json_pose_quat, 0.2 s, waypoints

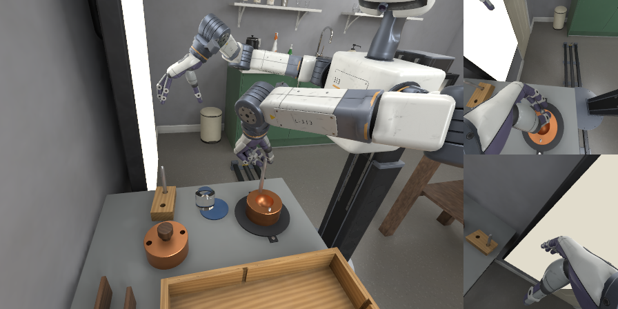R 636 -104 272, 0 0 -100, 100 0 0, 96, tips 15 -12 123, 21 106 124, 4 106 125, -13 107 122, -28 104 102. L 421 124 171, -54 11 -84, -41 83 37, 10, tips 23 -36 123, 25 -61 125, 5 -62 124, -10 -43 56, -22 -42 51. Camera 655 618 529, -22 -81 -54, -97 22 7
{"right": {"position": [0.636, -0.104, 0.272], "rotation": [0.001, -0.707, -0.707, 0.000], "gripper": 0.096, "thumb": [0.015, -0.012, 0.123], "index": [0.021, 0.106, 0.124], "middle": [0.004, 0.106, 0.125], "ring": [-0.013, 0.107, 0.122], "little": [-0.028, 0.104, 0.102]}, "left": {"position": [0.421, 0.124, 0.171], "rotation": [0.255, 0.258, -0.923, -0.131], "gripper": 0.010, "thumb": [0.023, -0.036, 0.123], "index": [0.025, -0.061, 0.125], "middle": [0.005, -0.062, 0.124], "ring": [-0.010, -0.043, 0.056], "little": [-0.022, -0.042, 0.051]}}

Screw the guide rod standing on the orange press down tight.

{"left": {"position": [0.420, 0.125, 0.170], "rotation": [0.297, 0.456, -0.837, -0.058], "gripper": 0.000, "thumb": [0.024, -0.041, 0.122], "middle": [0.005, -0.056, 0.122], "little": [-0.021, -0.042, 0.051]}}
